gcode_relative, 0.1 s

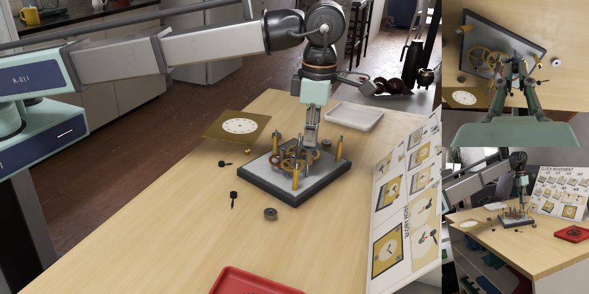R 819 228 126, 0 0 -100, 18 -98 0, 11. Base. Camera 996 -444 489, -44 75 -50, 87 50 -1

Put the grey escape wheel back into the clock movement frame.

G91 G1 X0.0 Y0.0 Z-8.7 A0.0 B0.0 C0.0 S0.0
